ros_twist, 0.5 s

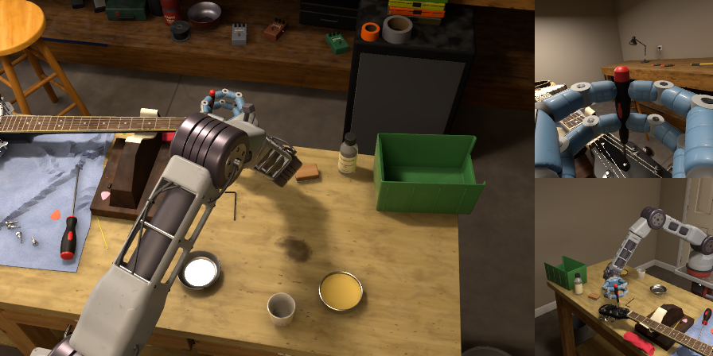R 981 9 174, 56 82 14, 83 -54 -13, 9, tips 19 -13 130, 18 12 130, -18 9 131, -18 -11 131. Base. Camera 4 -371 1194, 60 15 -79, 21 -98 -2

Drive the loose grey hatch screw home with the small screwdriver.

twist: {linear: {x: 0.004, y: -0.004, z: -0.001}, angular: {x: -0.03, y: 0.21, z: -1.12}}
gripper: {position: 0.000}
thumb: {thumb_x: 0.000, thumb_y: 0.000, thumb_z: 0.000}
index: {index_x: 0.000, index_y: 0.000, index_z: 0.000}
middle: {middle_x: 0.000, middle_y: 0.000, middle_z: 0.000}
ring: {ring_x: 0.000, ring_y: 0.000, ring_z: 0.000}
cmd_vel: {linear: {x: 0.000, y: 0.000}, angular: {z: 0.000}}
